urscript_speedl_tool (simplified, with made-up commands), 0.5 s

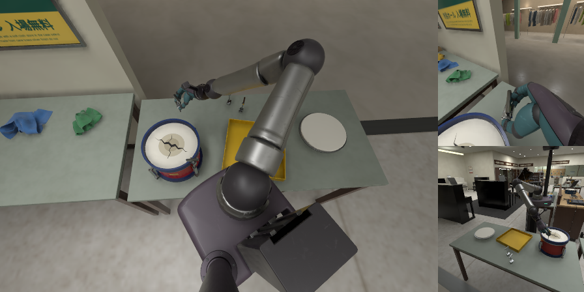R -189 731 589, -57 79 -24, -36 1 93, 31, tips 15 24 124, 23 69 125, 7 70 125, -10 43 56, -22 42 51. Base. Head -33 63. Camera 1020, 0 90 45, 100 0 0

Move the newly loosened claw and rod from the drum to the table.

speedl(in_tool([-0.210, 0.016, -0.103, -0.40, 0.01, 0.53]), a=5)
rq_move(212)
set_thumb([0.000, 0.000, 0.000])
set_index([0.000, 0.000, 0.000])
set_middle([0.000, 0.000, 0.000])
set_ring([0.000, 0.000, 0.000])
set_little([0.000, 0.000, 0.000])
set_base([0.000, 0.000, 0.000])
set_head([0.00, 0.00])
